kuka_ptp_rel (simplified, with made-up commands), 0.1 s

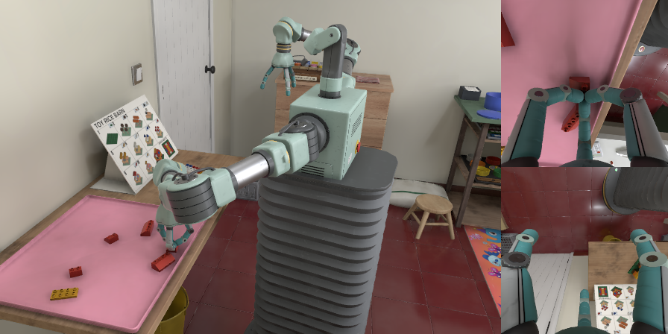R joints -14 108 41 114 -113 134 97, 327 -427 331, 0 0 -100, 35 94 0, 142, tips 0 -82 147, 71 41 147, -71 41 147. L joints 79 74 -97 124 -130 92 -105, 359 366 25, 0 0 -100, -63 -78 0, 4, tips 0 10 132, 9 -5 132, -9 -5 132. Torso joints 396. Base. Camera -251 1230 777, 36 -83 -42, -91 -41 3

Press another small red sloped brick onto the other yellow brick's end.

L: PTP_REL {A1 1.06, A2 -1.10, A3 0.71, A4 0.35, A5 0.33, A6 1.93, A7 1.88}
L: GRIP(0.0)
